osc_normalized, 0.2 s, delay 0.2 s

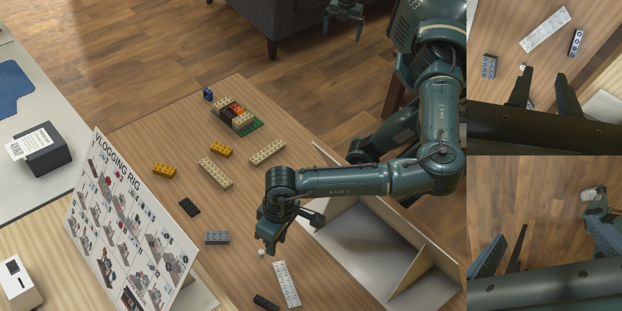R 308 -357 83, 0 -1 -100, -99 16 0, 110. L 308 633 162, -1 0 -100, 30 95 -1, 31. Base. Camera 204 1268 1144, 21 -65 -73, -95 -30 0

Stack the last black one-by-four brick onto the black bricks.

[0.000, 0.000, 0.000, 0.000, 0.000, 0.000, -1.00, -0.017, 0.138, -0.218, 0.010, -0.003, 0.019, 0.43, 0.000, 0.000, 0.000]
